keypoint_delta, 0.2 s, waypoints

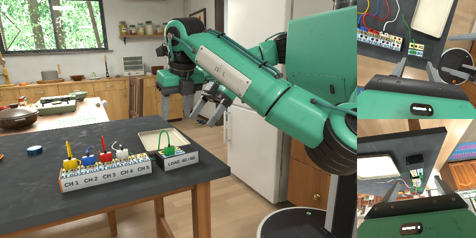R 62 195 711, -60 74 -30, 44 0 -90, 95. L -14 150 623, -15 94 30, 90 0 44, 56. Camera 321, -1 26 97, 100 5 0

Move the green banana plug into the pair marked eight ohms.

R502495500500500501499500500 L501495500500499500500499500
